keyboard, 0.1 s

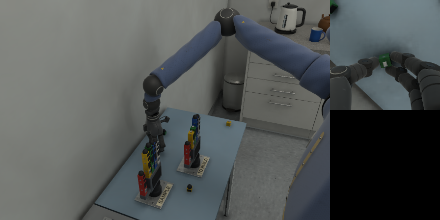R -89 912 1050, 0 100 1, 45 1 -89, 16, tips 0 -23 177, 15 20 178, -15 12 178. Base. Camera 941, -2 55 83, 100 4 0

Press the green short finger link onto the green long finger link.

> r4 x2 middle 0 -1 0
